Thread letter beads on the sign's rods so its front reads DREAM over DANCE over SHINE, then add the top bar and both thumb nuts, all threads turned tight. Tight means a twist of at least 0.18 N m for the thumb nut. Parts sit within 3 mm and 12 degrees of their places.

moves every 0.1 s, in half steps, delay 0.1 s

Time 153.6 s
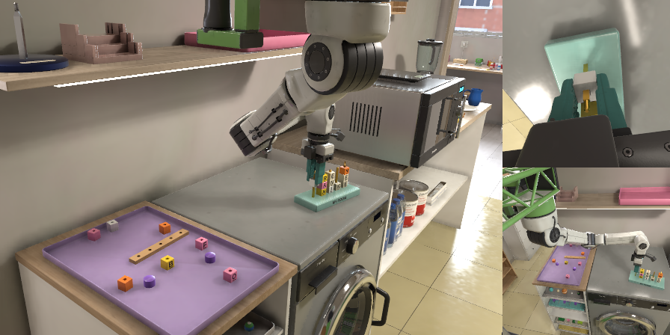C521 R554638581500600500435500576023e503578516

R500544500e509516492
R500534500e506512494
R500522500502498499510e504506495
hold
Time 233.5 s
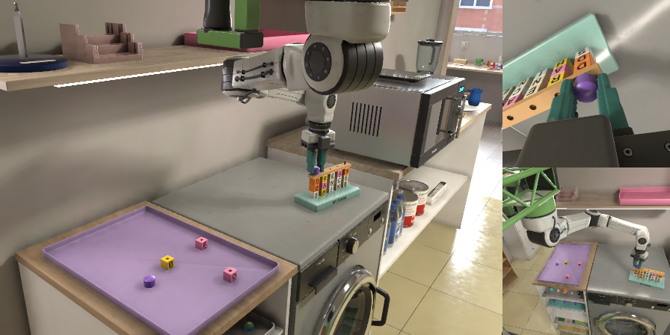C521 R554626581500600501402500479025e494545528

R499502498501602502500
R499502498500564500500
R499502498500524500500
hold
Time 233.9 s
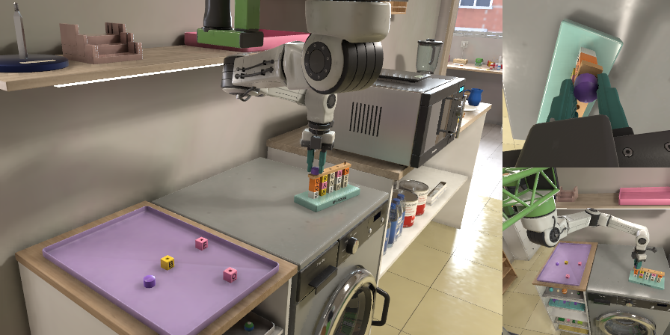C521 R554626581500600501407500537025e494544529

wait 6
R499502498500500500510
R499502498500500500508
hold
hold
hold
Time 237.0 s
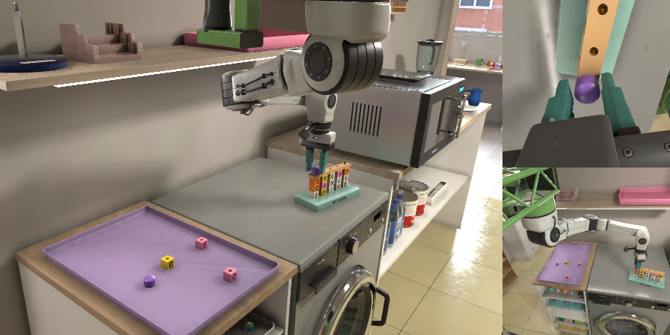C521 R554626581500600501596500471033e494554525

R500498500502388499500e500518493
R502500499499390498500
R500500500499390498500e504516495
R500500500500390500500
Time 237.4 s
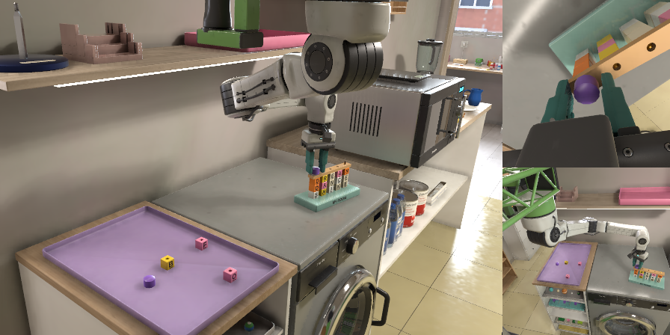C521 R554626581500600500587500549033e495558524

R500498500500390500500
R502500499500390500500e502520492
R500498500502390499500
R500498500502396499500
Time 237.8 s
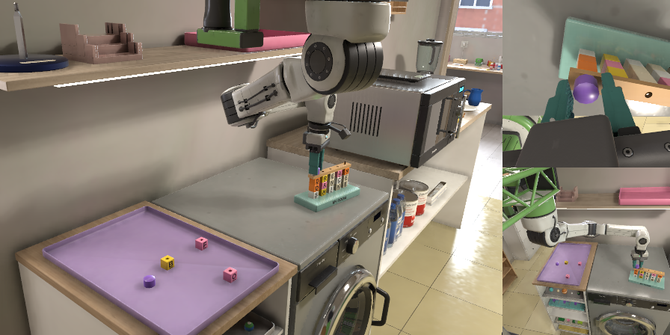C521 R554626581500600501515499599033e496562522

R499500498500434500500e504512495
R500500500
R500498500500496500500
R502500499500500500482
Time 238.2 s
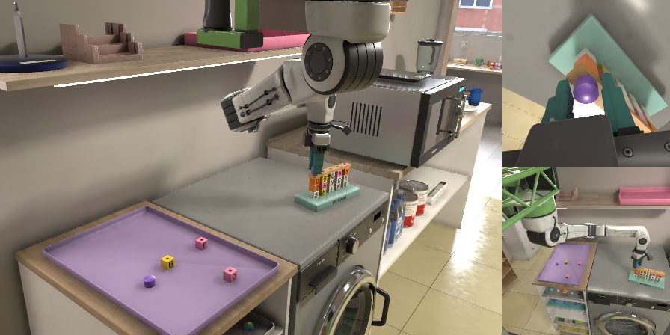C521 R554626581500600501486499599033e496564521

hold
hold
hold
hold
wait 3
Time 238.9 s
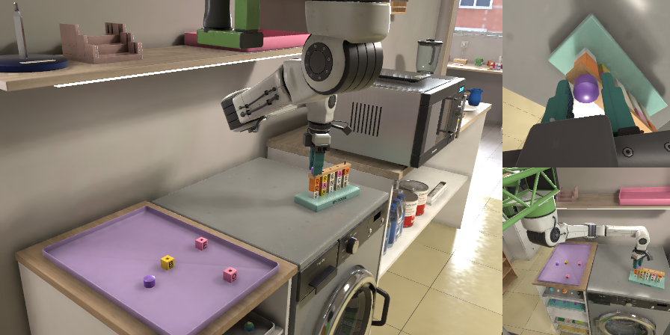C521 R554626581500600501486499599033e496564521

hold
hold
R500498500500506500500
R500498500500542500500
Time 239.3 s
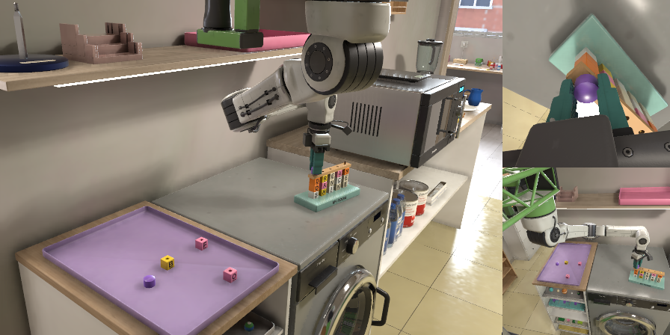C521 R554626581500600501486499599025e496564521

R500498500500582500500e494482506
R500498500500602500500
R500498500500606500500e493476509
R500498500500608500500
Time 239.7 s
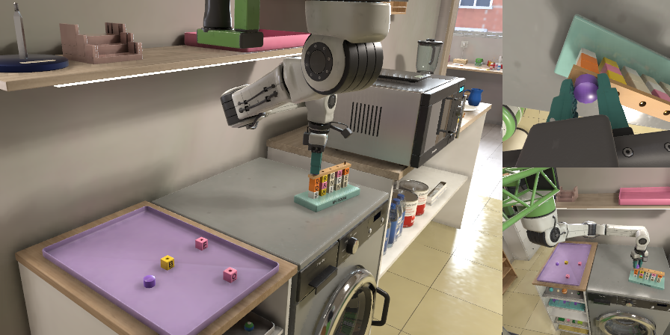C521 R554626581500600501543499590025e495560523

R500498500501608502500
R500498500501606502500e498480508
R500498500501606502500
R500498500501606502500e499476510
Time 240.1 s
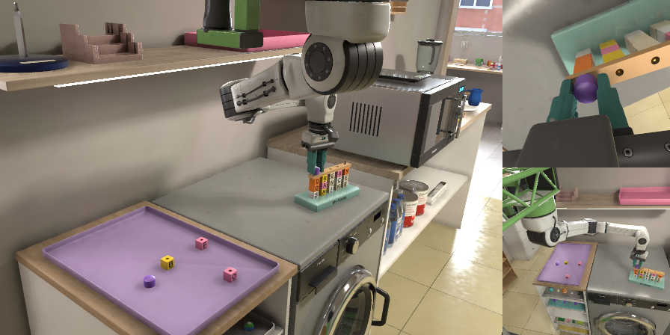C521 R554626581500600501594499534025e494556524

R500498500501608502500
R500498500501608502500
R500498500501606502500e501480509
R500498500501606502500
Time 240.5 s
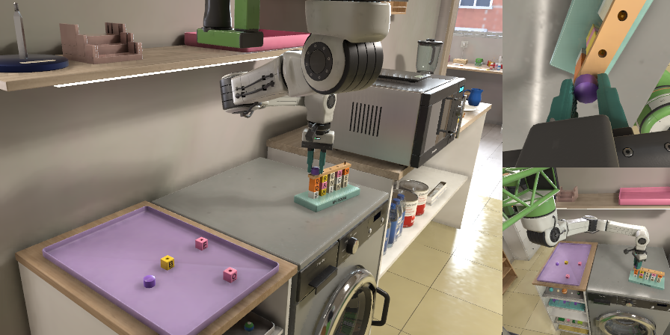C521 R554626581501600501591500458025e494552525

R500498500501608502500
R500498500501608502500e502484508
R500498500501606502500
R500498500501606502500
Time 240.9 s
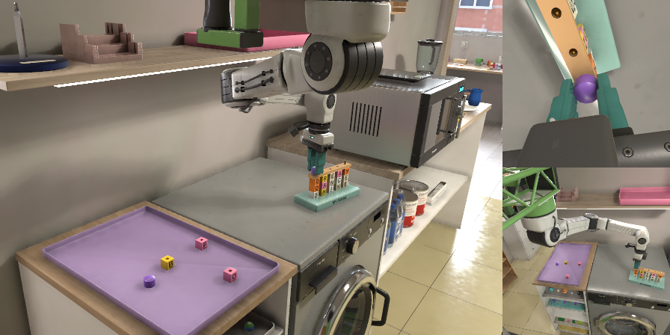C521 R554626581501600500535500406025e494550527

R500498500501606502500e501484506
R500498500501608502500
R500498500503608501500e498484504
R500498500503606501500
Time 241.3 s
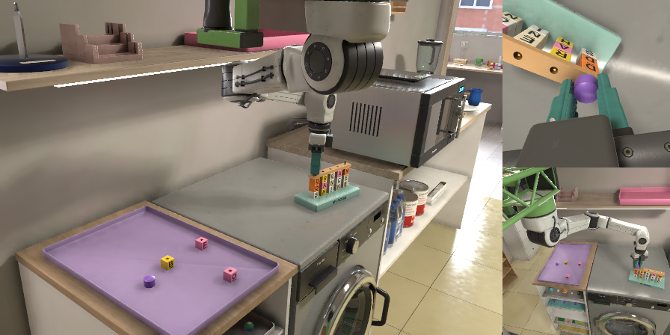C521 R554626581500600500459500409025e494547528

R500498500503606501500
R500498500501608502500e500486504
R500498500500608500500
R500498500500606500500
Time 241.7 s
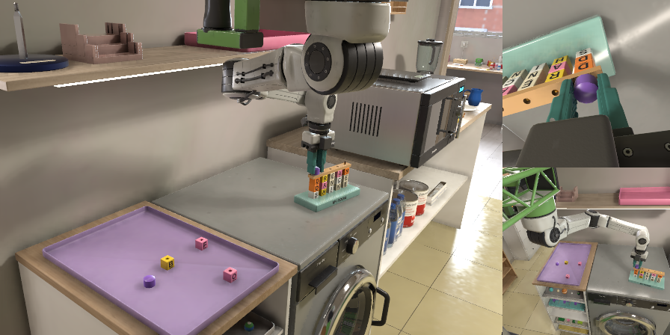C521 R554626581500600501407500464025e494545528

R500498500500598500500e498488501
R500498500500564500500
hold
hold
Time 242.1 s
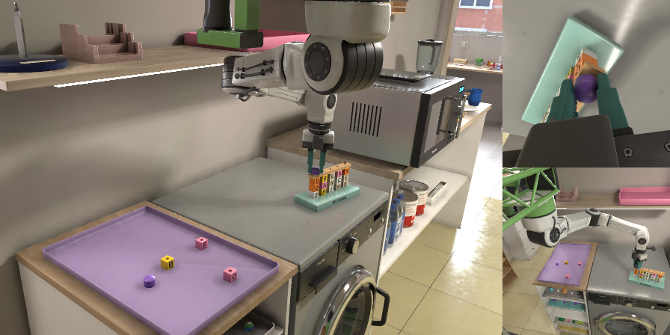C521 R554626581500600501402500520025e494543529

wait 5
R500498500500500500510
R500498500500500500508
hold
hold
hold
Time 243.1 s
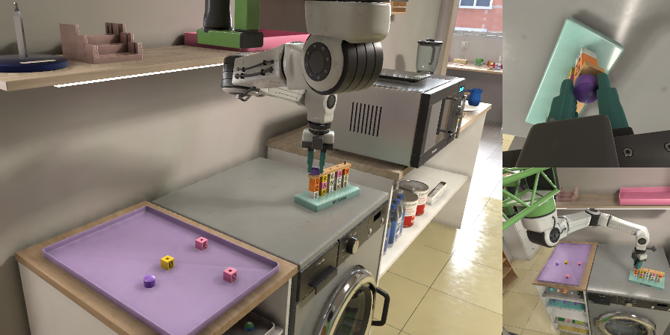C521 R554626581500600501402500520033e494543529

hold
hold
R500500500500468500500
R500500500500424500500
R500500500500398500500e498506497
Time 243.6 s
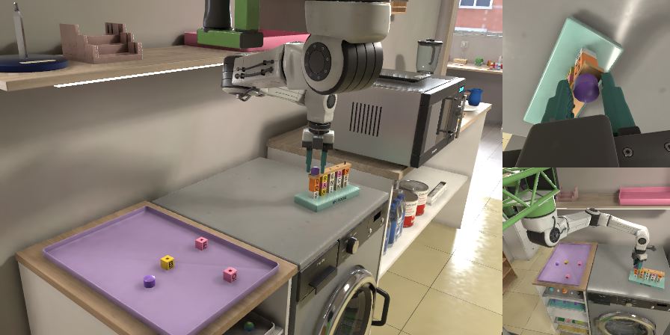C521 R554626581500600501400500504033e494545528

R499498498500390500500
R502498499500390500500
R502500499500390500500e502508499
R500500500500390500500
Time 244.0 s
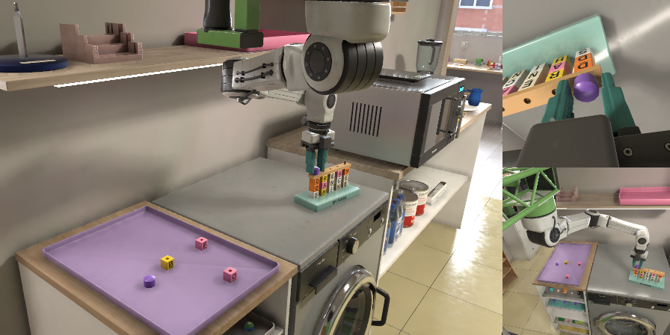C521 R554626581500600500434500425033e494546528

R500498500500390500500
R500500500500390500500e501510497
R500500500500390500500
R500500500500388500500
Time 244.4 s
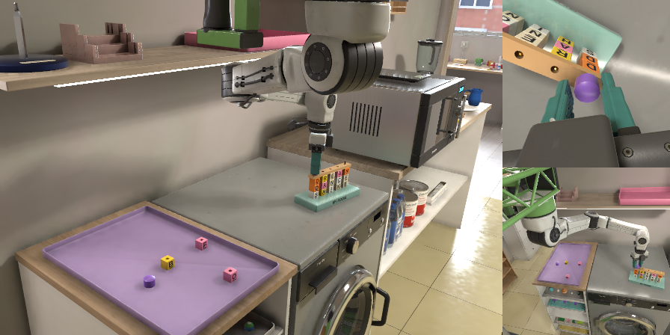C521 R554626581500600501498501400033e494549527

R502498499500388500500e500512496
R502498499500390500500
R500498500502390499500e501510497
R499500498502390499500
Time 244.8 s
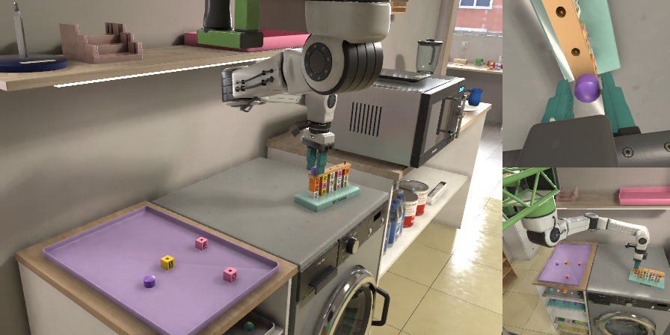C521 R554626581500600501571500430033e494552526

R500500500500390500500
R502500499499390498500e502516496
R500498500500390500500
R500498500500390500500
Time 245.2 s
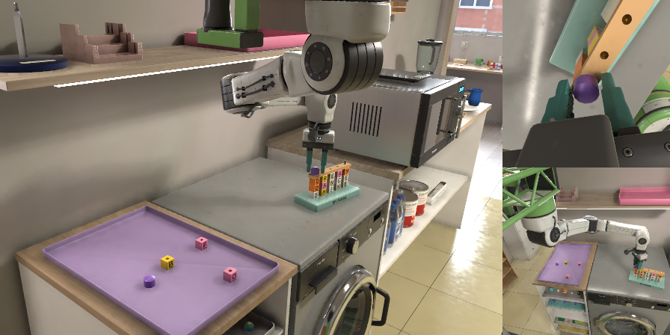C521 R554626581500600501600500503033e494555525

R500500500500390500500e503518493
R500500500500388500500
R500498500502388499500e500514493
R502500499502390499500
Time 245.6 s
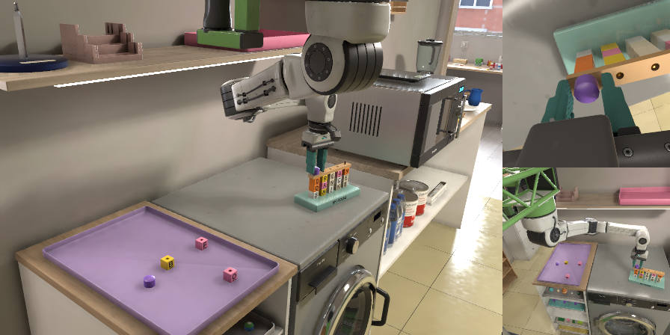C521 R554626581500600501567500574033e495559523

R500498500502390499500
R502500499499390498500e505522492
R500498500500390500500
R500500500500422500500
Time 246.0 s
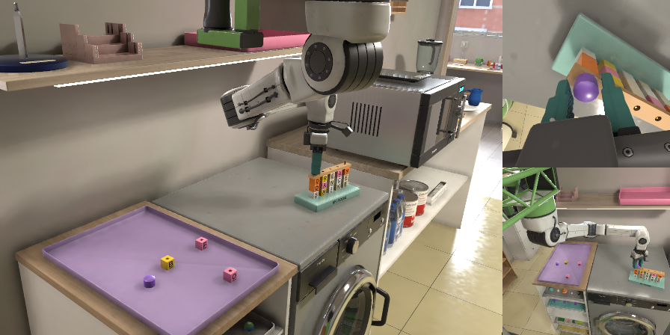C521 R554626581500600501483499599033e496563522

R500500500500466500500
R499500498500492500500
R500498500500500500482
hold
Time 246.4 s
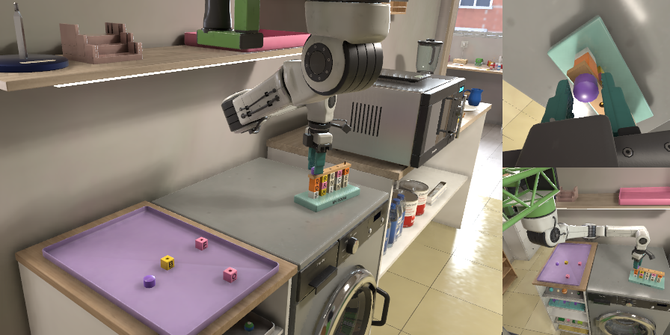C521 R554626581500600501468499595033e496565521

hold
hold
hold
hold
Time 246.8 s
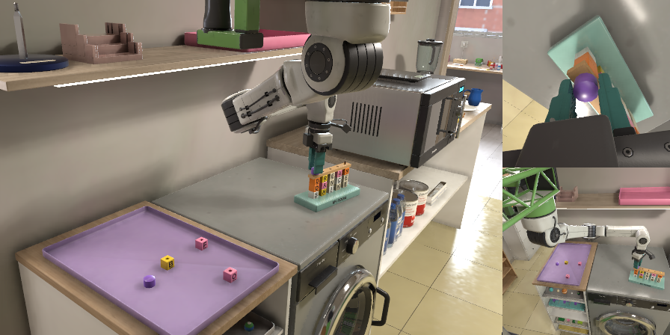C521 R554626581500600500469500595026e496565521

hold
R500500500500530500500
R500500500500572500500e494480506
R500500500500600500500
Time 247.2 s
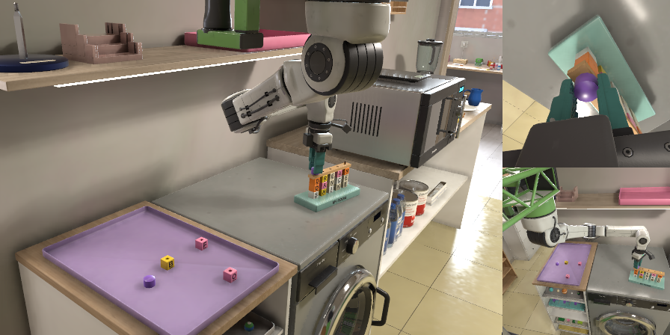C521 R554626581500600500483500599025e496563522

R500500500501606502500
R500500500501606502500e493478509
R500500500500606500500
R500500500500608500500e495478508
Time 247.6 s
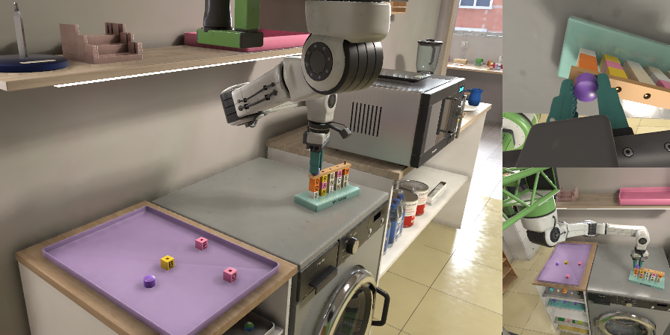C521 R554626581500600501556500583025e495559523

R500500500501608502500
R500500500501606502500
R500500500501606502500e498480508
R500500500501606502500
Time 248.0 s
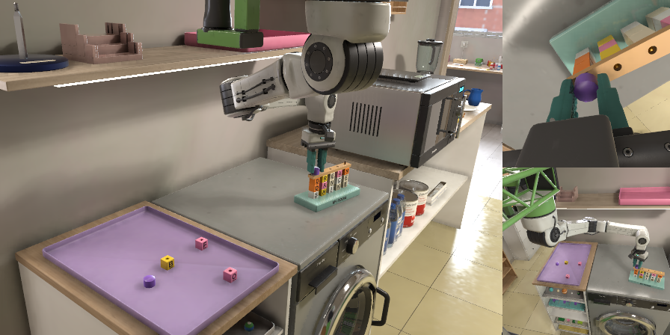C521 R554626581500600501598500519025e494555525

R500500500501608502500
R500500500499608503500e503480510
R500500500499606503500
R501500502501606502500
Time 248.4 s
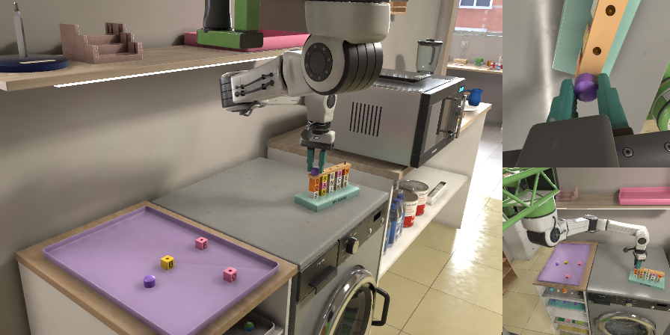C521 R554626581500600501583500445025e494551526

R500500500501608502500e501484506
R500500500501608502500
R500500500501606502500
R500500500501606502500e501486506
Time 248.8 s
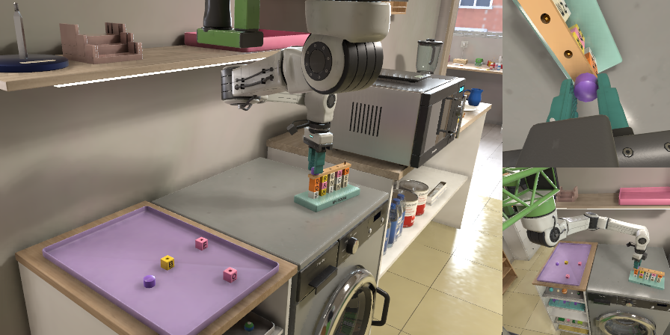C521 R554626581500600500520500402025e494549527

R500500500501606502500
R500500500501608502500
R500500500500608500500e500486504
R500500500500606500500
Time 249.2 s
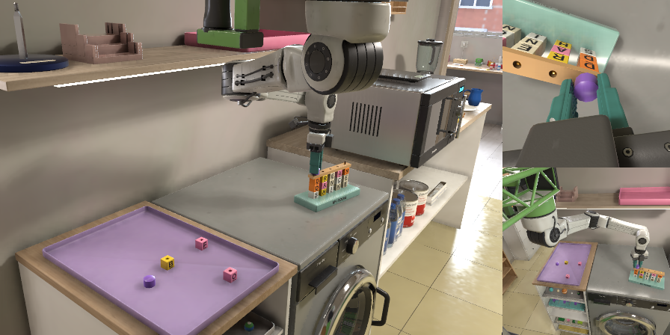C521 R554626581500600501446500416025e494546528

R500500500500606500500
R500500500501606502500e503490505
R500500500501606502500
R500500500500576500500
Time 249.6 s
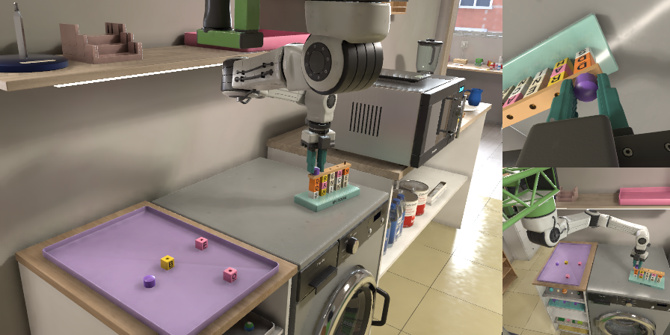C521 R554626581500600501403500478025e494544528

R500498500500534500500
hold
hold
hold
